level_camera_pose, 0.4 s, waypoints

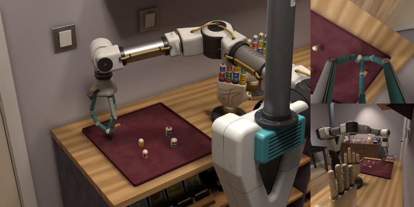R -174 819 1266, 0 100 0, -56 0 83, 12, tips 0 -24 203, 6 2 199, -6 2 199. Base. Camera 873, 0 49 87, 100 1 0
R456705567500600500444500583012t500500500i500500500m500500500 B500500500

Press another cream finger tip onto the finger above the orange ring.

R460707565500600500410500545000t500507498i499496499m502494499
